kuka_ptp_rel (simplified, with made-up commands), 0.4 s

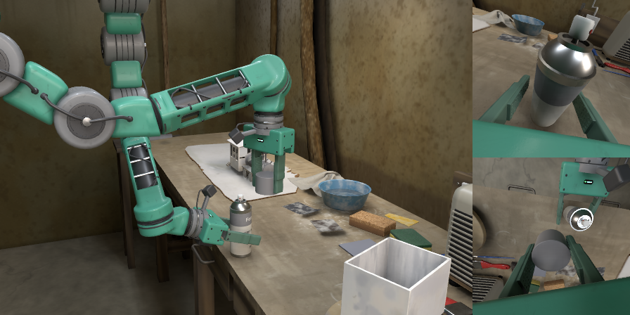R joints -41 8 33 62 133 130 114, 401 113 186, 0 0 -100, -86 51 0, 53. L joints -53 -30 32 62 78 100 84, 348 155 50, 72 60 -34, 64 -77 0, 78. Torso joints 430. Base. Camera 587 -778 502, -27 93 -26, 96 28 0

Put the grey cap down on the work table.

R: PTP_REL {A1 2.20, A2 6.19, A3 -10.34, A4 -6.52, A5 9.39, A6 -16.15, A7 7.35}
R: GRIP(43.5)
L: PTP_REL {A1 -2.50, A2 -0.70, A3 0.69, A4 0.64, A5 -0.39, A6 3.17, A7 -1.28}
L: GRIP(85.0)
